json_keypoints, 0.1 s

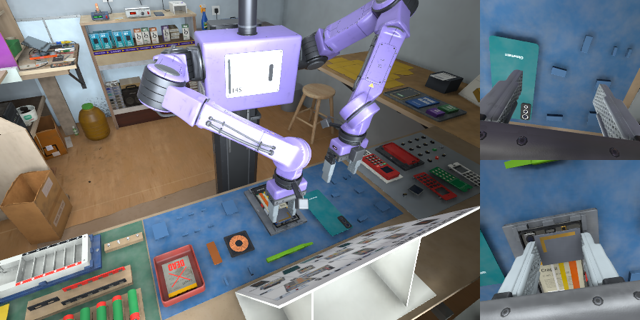R 524 -42 40, 0 0 -100, 13 -99 0, 51. L 467 166 90, 0 0 -100, -12 99 0, 88. Base. Camera 954 -294 618, -75 22 -62, 28 96 0
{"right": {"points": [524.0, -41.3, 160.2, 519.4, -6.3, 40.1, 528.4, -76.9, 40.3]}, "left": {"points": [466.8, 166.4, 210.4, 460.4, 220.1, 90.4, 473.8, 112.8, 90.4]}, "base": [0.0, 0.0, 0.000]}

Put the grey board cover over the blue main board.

{"right": {"points": [524.2, -41.5, 159.2, 519.9, -8.9, 39.1, 528.2, -74.7, 39.3]}, "left": {"points": [466.8, 166.3, 210.4, 460.4, 220.0, 90.4, 473.8, 112.7, 90.4]}, "base": [0.1, 0.0, 0.000]}
